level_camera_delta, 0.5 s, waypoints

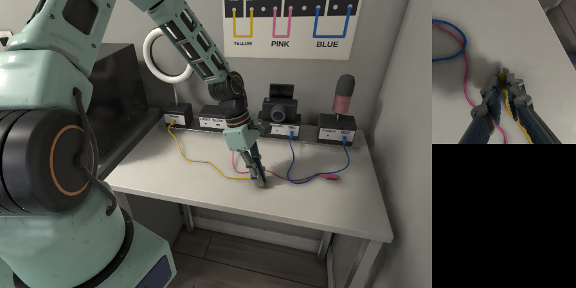R 93 515 560, 30 94 -17, -48 0 -88, 10. Camera 539, -4 57 82, 100 6 0

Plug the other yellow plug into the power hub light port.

R478454526500479500490
